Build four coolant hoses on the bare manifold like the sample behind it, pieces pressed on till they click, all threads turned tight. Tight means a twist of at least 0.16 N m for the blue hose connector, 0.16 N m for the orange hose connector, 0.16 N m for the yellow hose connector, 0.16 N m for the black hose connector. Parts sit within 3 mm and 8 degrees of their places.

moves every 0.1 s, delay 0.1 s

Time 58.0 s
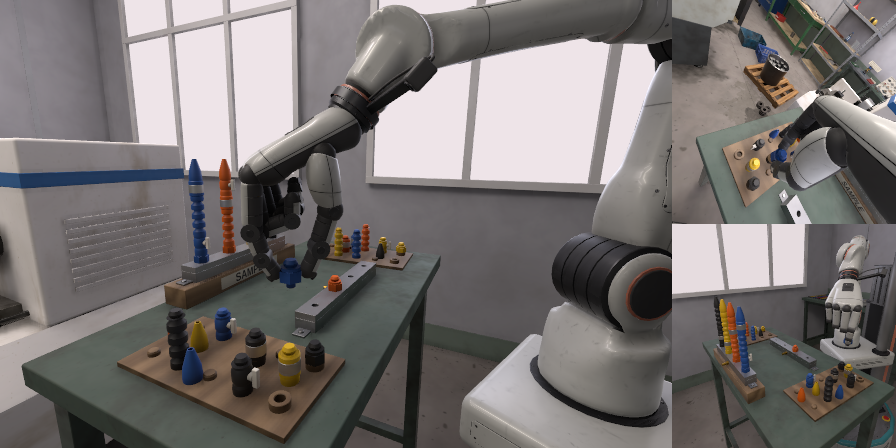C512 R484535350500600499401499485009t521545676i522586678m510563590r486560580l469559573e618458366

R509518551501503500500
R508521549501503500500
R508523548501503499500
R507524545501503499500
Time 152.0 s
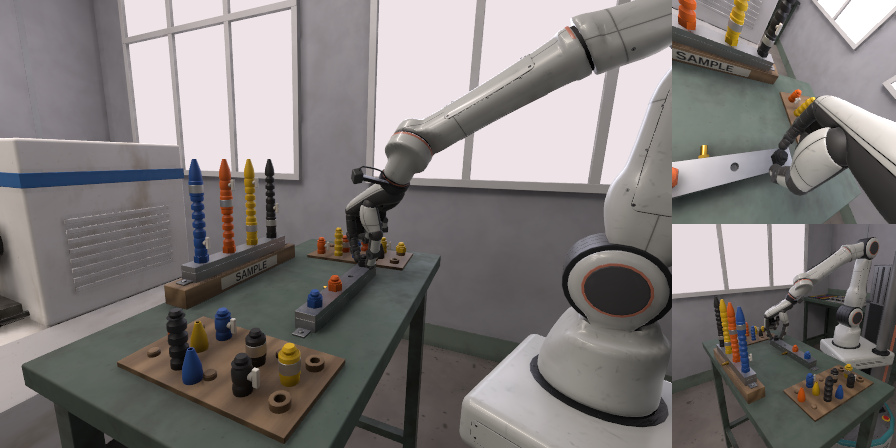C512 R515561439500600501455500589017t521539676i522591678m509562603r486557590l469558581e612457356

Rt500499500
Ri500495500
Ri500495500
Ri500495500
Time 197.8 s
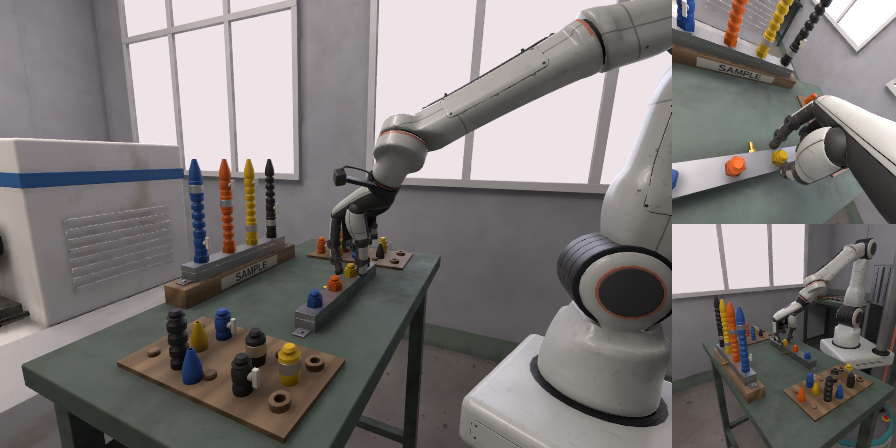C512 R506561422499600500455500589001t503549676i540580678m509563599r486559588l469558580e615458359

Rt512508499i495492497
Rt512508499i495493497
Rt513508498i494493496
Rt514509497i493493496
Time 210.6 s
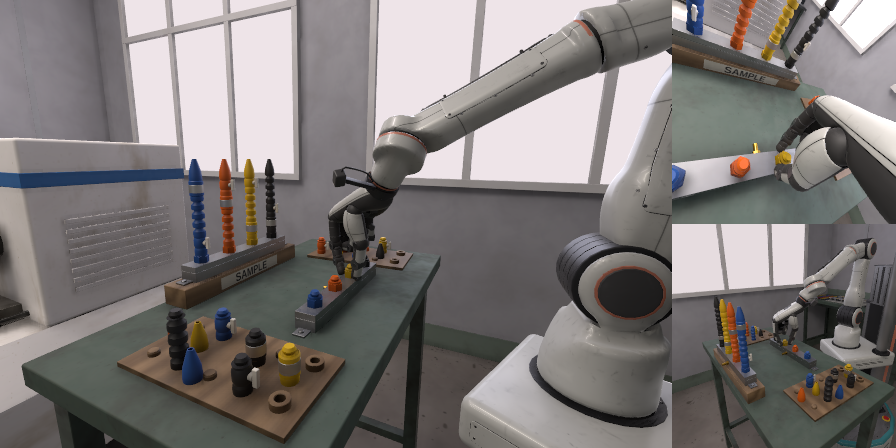C512 R505562421498600500453500588009t512543676i525584678m509563599r486559588l469558580e615458359

Rt511497500i496507500
Rt508499500
Rt502500500
Ri501500500
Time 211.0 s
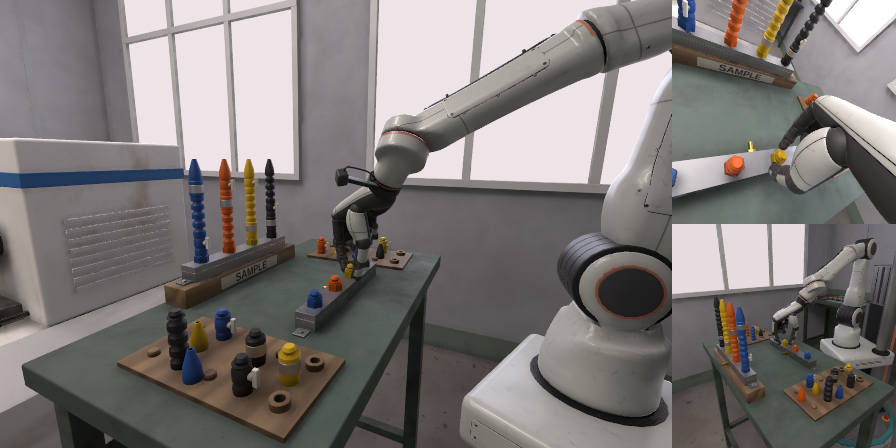C512 R507561422499600500455499589017t522539676i522591678m509563599r486559588l469558580e615458359

Rt499500500
Rt500501500i500501500m500500501
Rt500502501i499501500m500499505r500500503l500499502
Rm499498506
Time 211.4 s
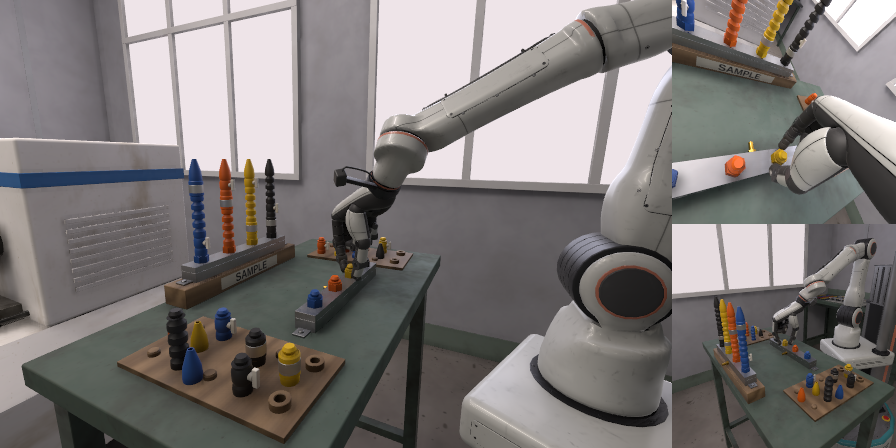C512 R506561422499600500455500589017t522539676i523591678m509563599r486559589l469558580e615458359

Rt500499500i500497500m499499505r500499505l501498504
Ri500494500
Rm500501501r500499502
Ri500493500
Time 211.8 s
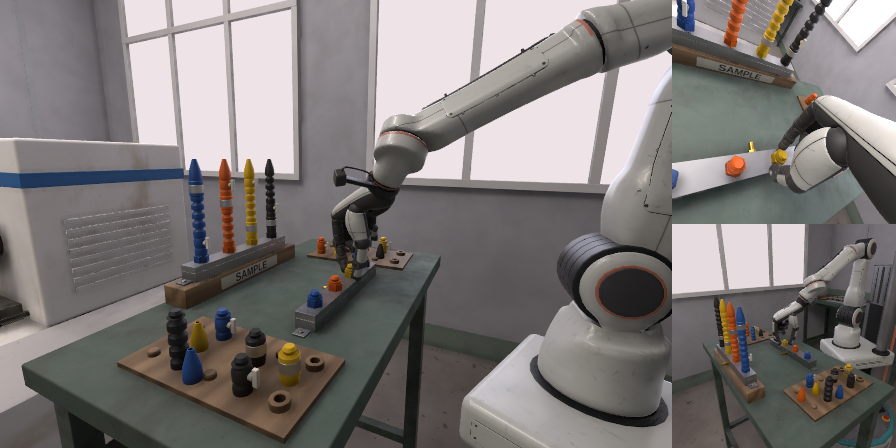C512 R506561422499600500455499589015t521538677i522588679m509561605r486558594l470556584e615458359

Ri501493500
Ri501492499
Rt501510498i502488496m500500498r500500499l500500499
Rt502522494i504478491m500500495r500500496l500500497
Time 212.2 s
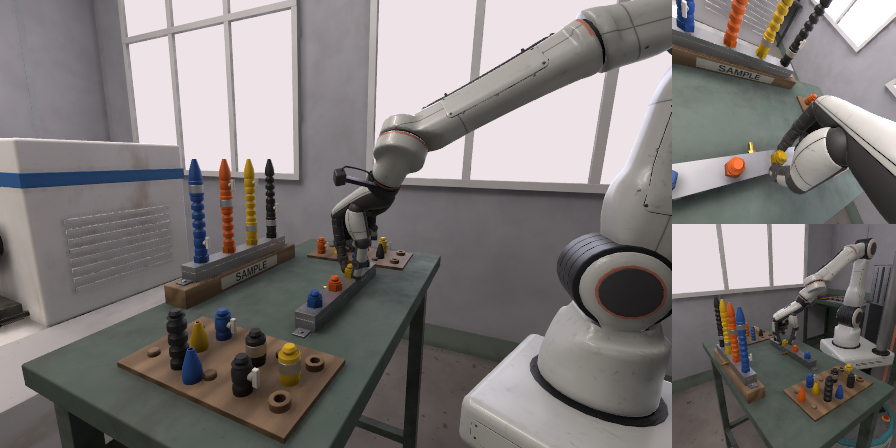C512 R506561422499600500455499589014t521538676i522585679m509562605r486557594l470556584e615458359

Rt503531490i506469486l501500496
Rt502528491m500500495r500500496l501501496
R500500499500501500500t501528491i500469486m500500496r500500496l501501496
R501500501500508500500i488483492m500500496r500500496
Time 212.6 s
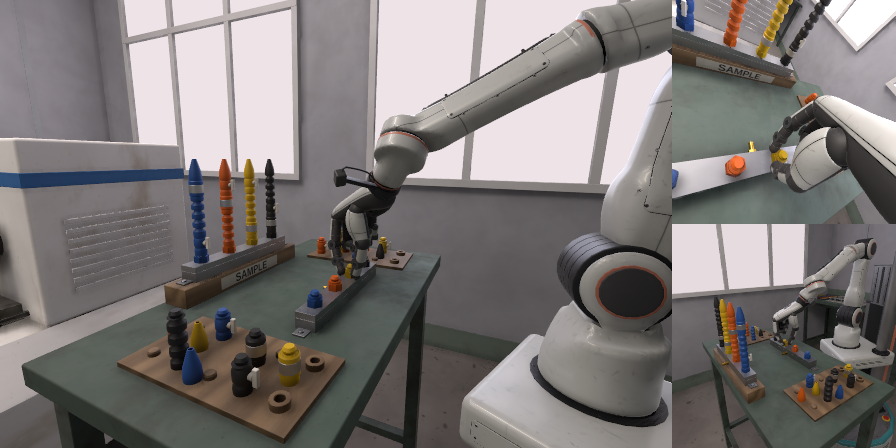C512 R506562421499600500456499590001t520545675i539571675m509562600r486557589l470556580e615458359

R502500503500517500500t505526492i491481492m500500496r500501496l500501497
R508500505500522499500t510527492i500477490m500500496r500501496l500501497
R510500504500522499500m500500496r499501496l500501497
R510500504500517498500i502478489m500500496r499501496l500501497
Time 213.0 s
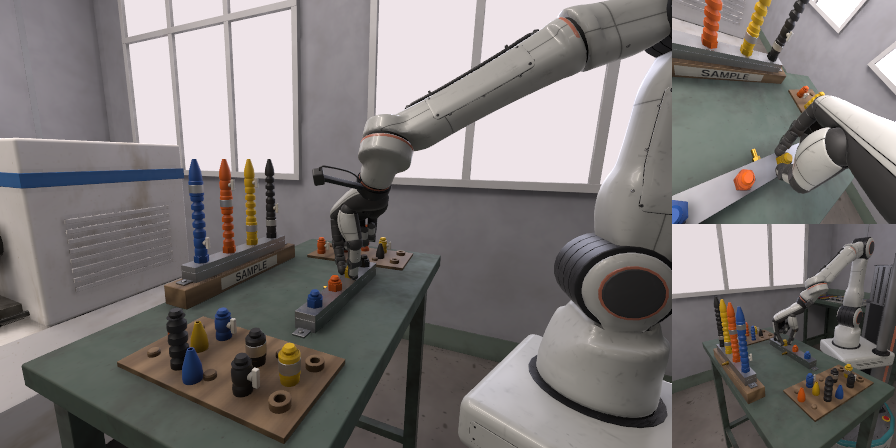C512 R504561421498600500473499596002t511545675i526574676m509562595r486558585l470557576e610457361

R511500503500512498500m500501496l500501497
R512500503500509498500r500502498l500501498
R503499500500499500500
Rm500501499r500502498l500501499
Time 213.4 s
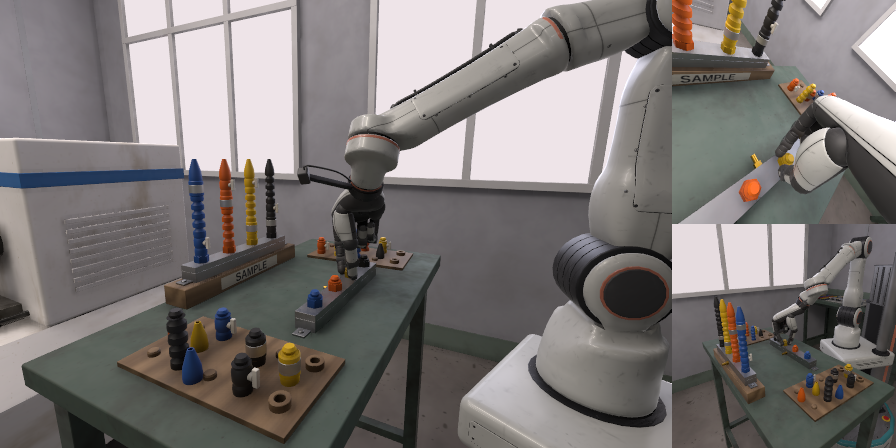C512 R503562421497600500490500599002t506544674i525572675m509563590r486559581l469559573e606456363

hold
hold
hold
R504498501500498499500t517527492i503480490
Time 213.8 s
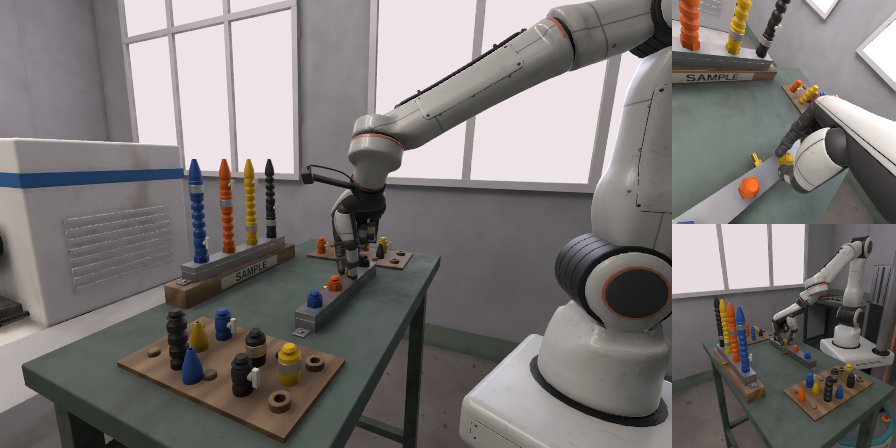C512 R503562421497600500486500599002t506545674i525572675m509564589r486561579l469560572e606456363

R504497501500494499500t516520495i501489494m500499502r500499502l501499502
R502497501501493500500t514504500i497508501m500499508r500499505l501498505
R501495502501494501500t511492502i493525504m500496512r500497512l502495509
R503485503500502500500t510490502i496528504m500498509l501498507
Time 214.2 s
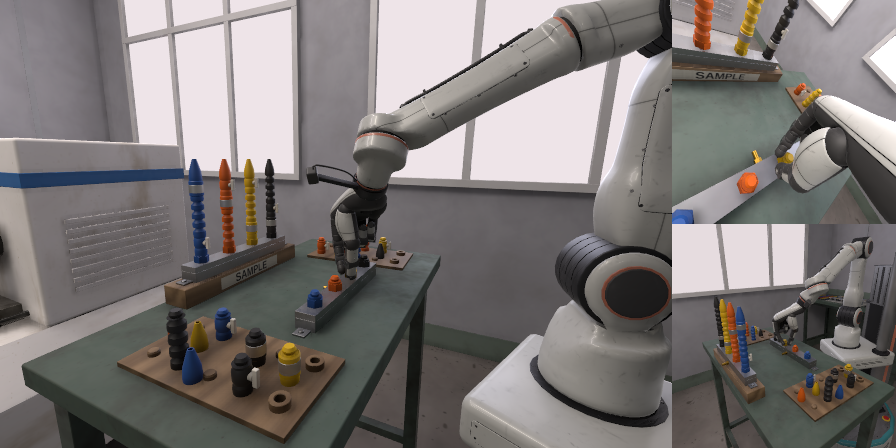C512 R503561420497600500478499598000t518547675i525573674m509563594r486559583l469558575e608457362

R502476500500510500500t502487502i496526503m500500503r500500506l500499504
R497471488t501495501i498511501m500500503r500500503l500500503
R493473475500501499500t500499500i499501500m500500503r500500503
R490480463500498499500i500496500m500500503l501500503
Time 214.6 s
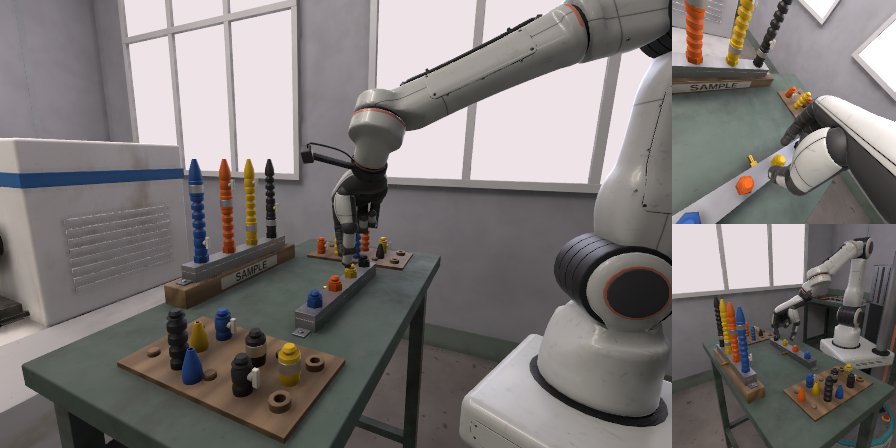C512 R503551417497600501486499599025t522535677i521602678m509561602r486558592l469556582e610457362

R487487455499496499500m500501503
R486491451499496499500
R486493449499496499500l500500501
R486496448499496499500
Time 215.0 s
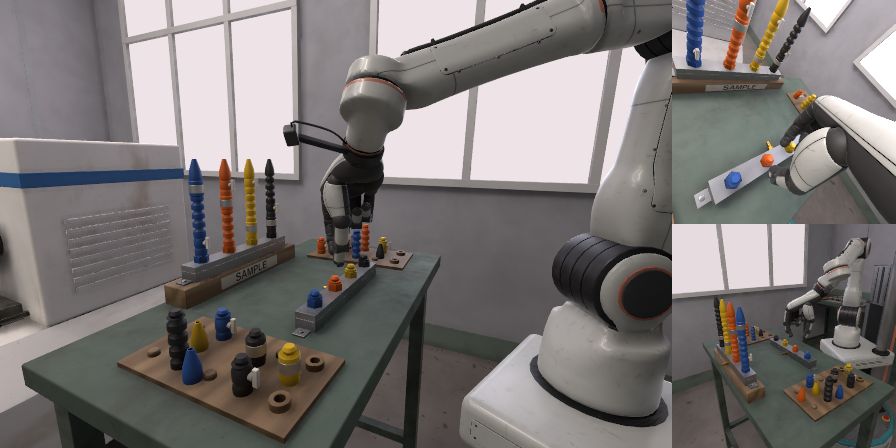C512 R498545398498600502481498598023t522536677i521598678m509561605r486558594l470556584e611457364

R486497448499496499500
R487497450498496499500
R487498450498496499500
R486500450498496499500
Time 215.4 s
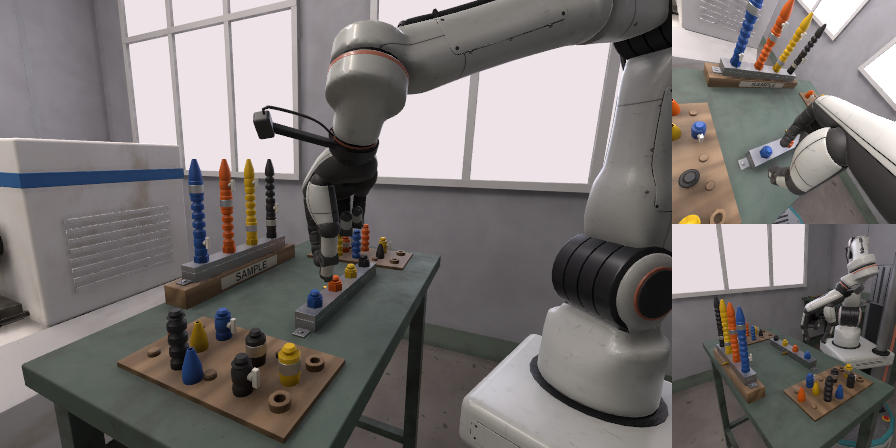C512 R492544376499600502476498597023t522536677i521598678m509561605r486558594l470556585e605456366

R486501450498496500500
R486502450498496500500
R487504453498496500500
R490509460498496499500
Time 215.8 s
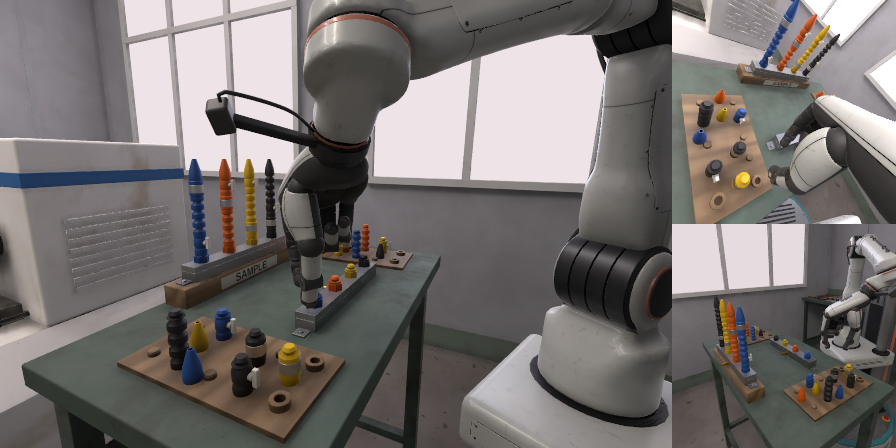C512 R487545354500600502471498596023t522536677i521598678m509561605r486558594l470556585e595456363

R493512472
R497508485
hold
hold
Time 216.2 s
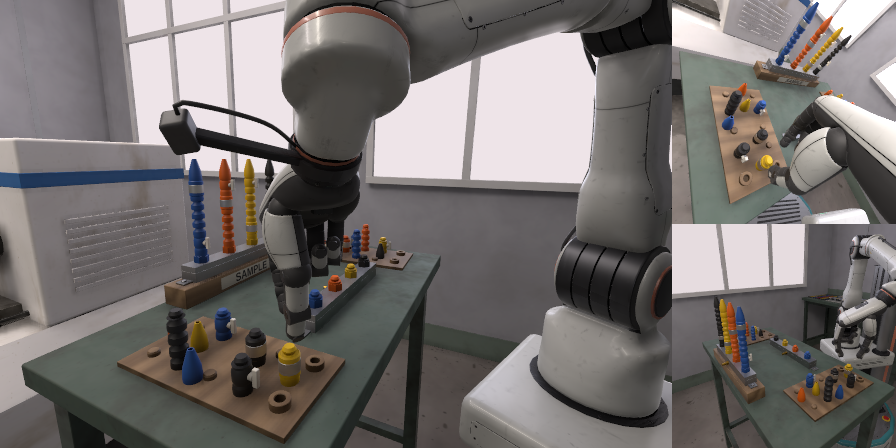C512 R484549343501600501468499595023t522536677i521598678m509561605r486558594l470556585e588457358

R500500501
R500501501500499500500
R499507501500498501500
R499513501499498501500
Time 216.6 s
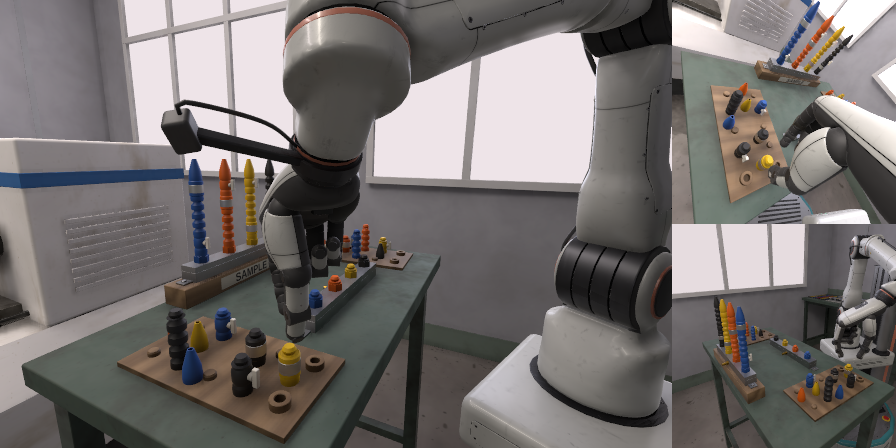C512 R484549344501600501467500594023t522536677i521598678m509561605r486558594l470556585e588457359

R500517501
R500519501
R500519501
R501517501t500502500i500496500
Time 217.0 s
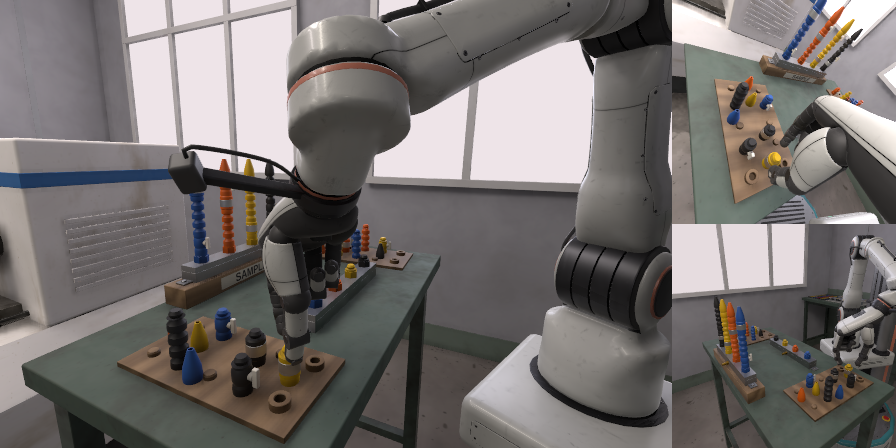C512 R483557344500600500466500594023t522536677i521598678m509561605r486558594l470556585e587457358

R501513501t500504500i500494500
R501509500t500504500i500493500
R501505500t499504500i500493499
Rt499504500i500493500
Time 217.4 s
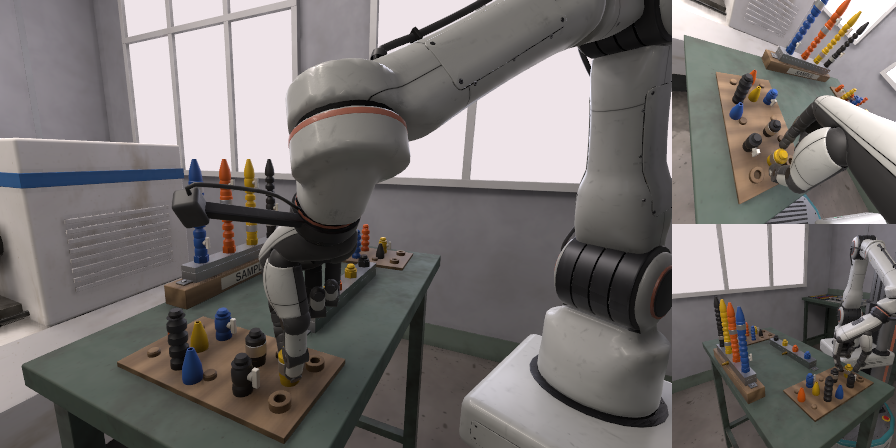C512 R484563344500600500466500594016t522539677i522592679m509561605r486558594l470556585e585458357

Rt500504500i501494500
Rt500504500i501495500
Rt501503499i501496498
Rt501510497i501490496m500500496r500500496l500500497
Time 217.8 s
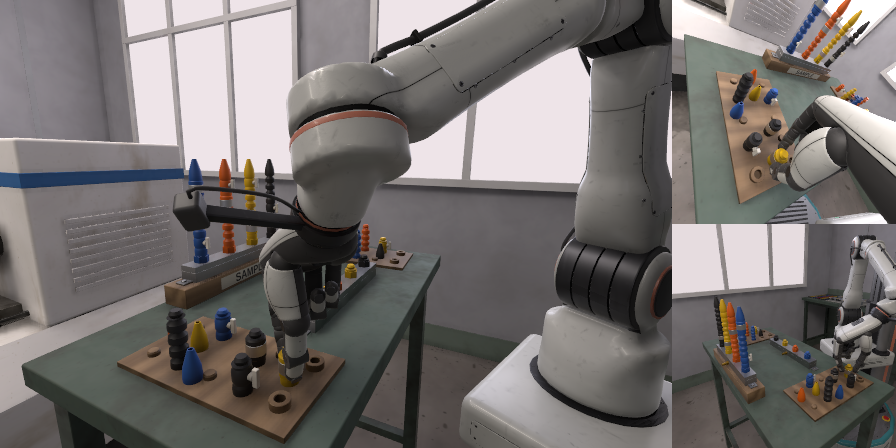C512 R484563344500600500466500594011t521542677i522587679m509561605r486558594l470556585e585458357

Rt501517495i502483494m500499495l501500496
Rt502519495i503483495r500500496l501501496
Rm500500495r500500496l501501496
Rm500500495r500500496
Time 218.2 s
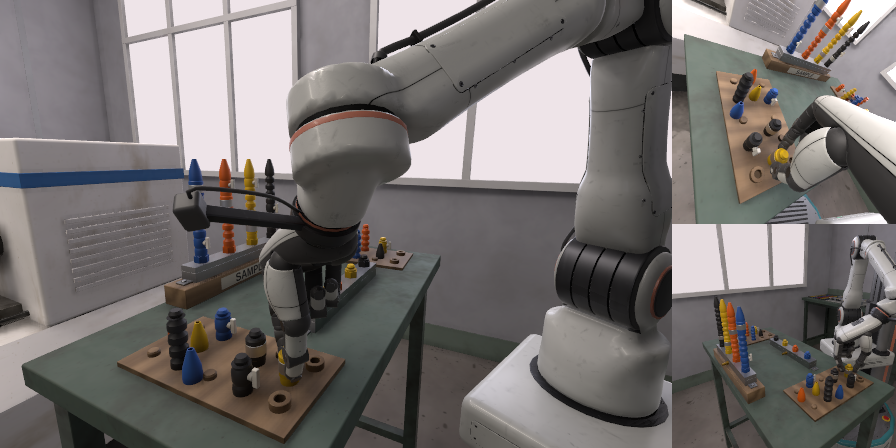C512 R484563344500600500466500594009t521543676i523585678m509561601r486558590l470556581e585458357

R501497501i502483494r500500496l501501497
R501486502m500500496r499501496l500501497
R502473504m500500496r499501496l500501497
R505465515500499500500
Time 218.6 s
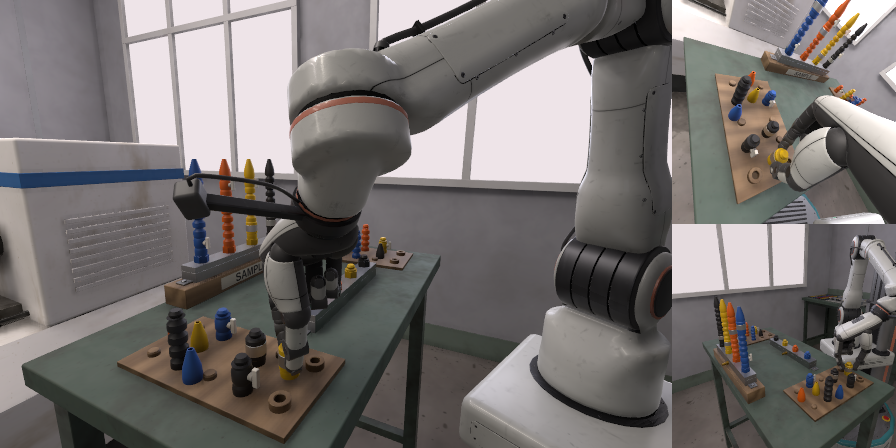C512 R484561344500600500466500594009t521543676i522586678m509561596r486558585l470557577e586458357

R509464529500498500500m500501496r500501496l500501497
R513471540500498500500
R515479546500498500500
R516487548501498500500m500502498r500502498l500501499
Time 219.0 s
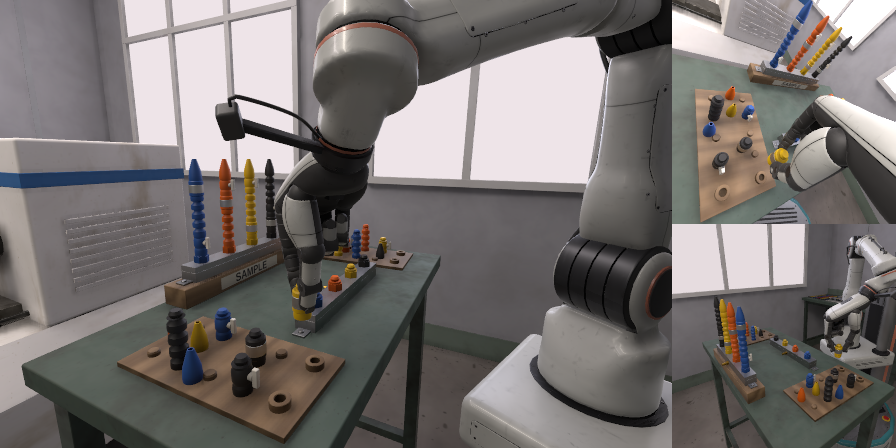C512 R488546357500600499463501593010t521543676i522585678m510562591r486559581l469559573e597456363

R517490550501498500500
R517494550501498500500
R517496551
R517498550501499501500
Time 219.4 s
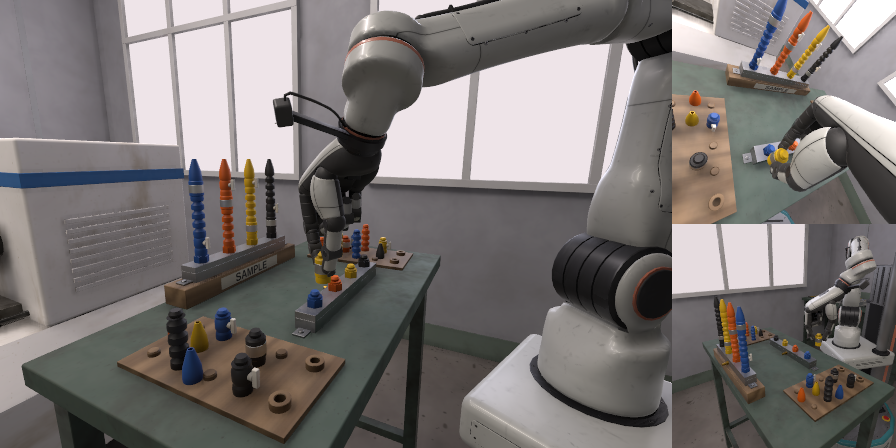C512 R494542379500600499460501592011t521543676i522585678m510564589r486560579l469560572e611457367

R517499551502498500500
R518500552502498500500
R517502551501498500500
R517505550
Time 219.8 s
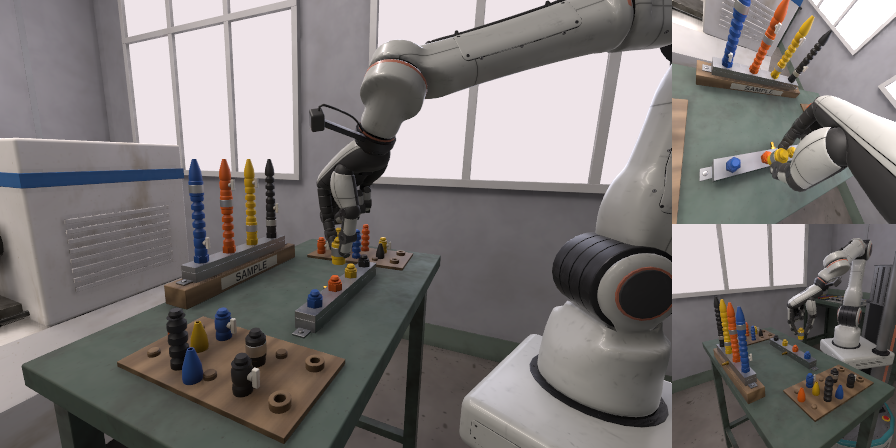C512 R501542401500600499457501590011t521543676i522585678m510564589r486560579l469560572e620458363

R516507547502499501500
R513511539502499501500
R509512529502499500500
R505509516
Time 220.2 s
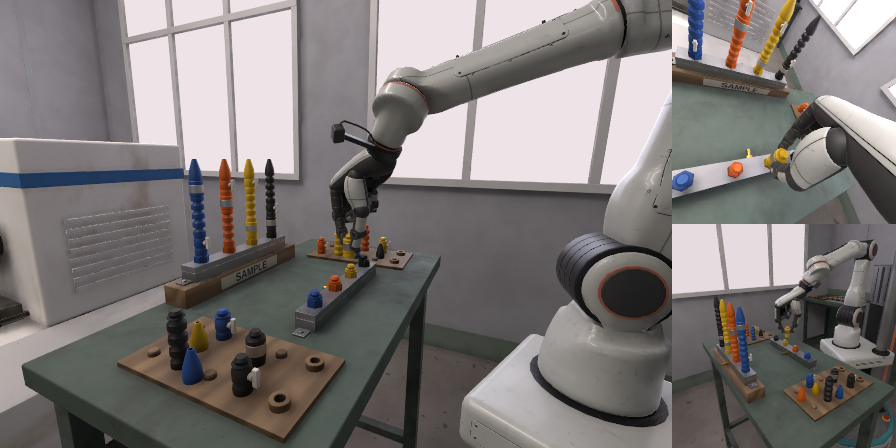C512 R506545418499600499455501589011t521543676i522585678m510564589r486560579l469560572e621459357

hold
hold
hold
hold
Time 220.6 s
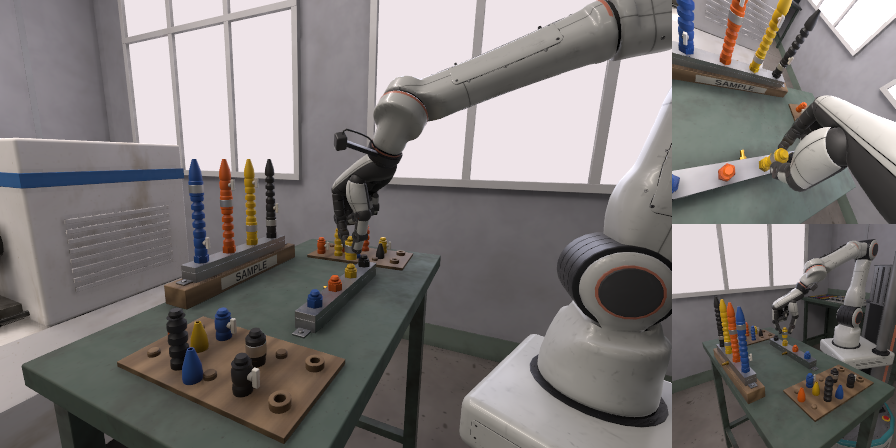C512 R507547422500600500455500589011t521543676i522585678m510564589r486560579l469560572e619459357

hold
hold
R500500501
hold
R500500500
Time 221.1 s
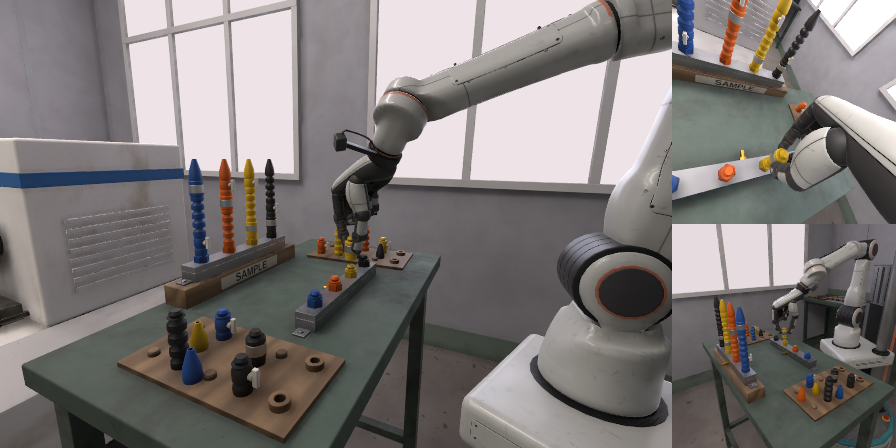C512 R506547422500600500455500589011t521543676i522585678m510564589r486560579l469560572e619459357

hold
hold
R501505500
R502509500
R502510500
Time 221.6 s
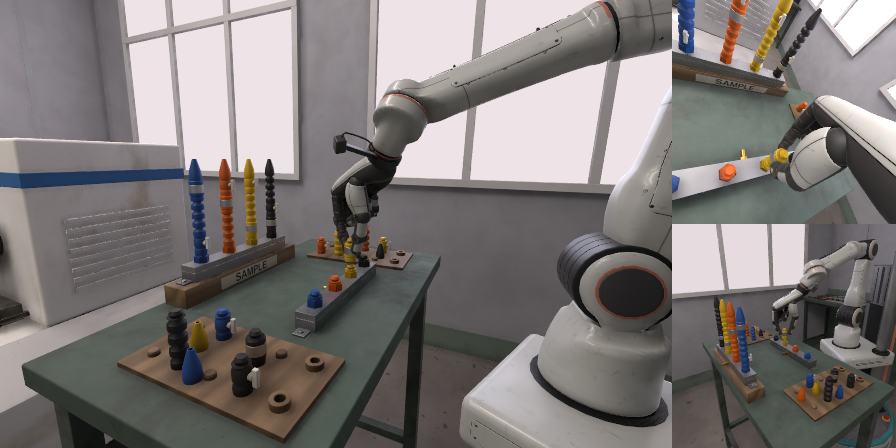C512 R507549422500600500455500589011t521543676i522585678m510564589r486560579l469560572e619459357

R502508501
R501506501
R500504500t502514496i502488496
R500503500t501505499i501496499
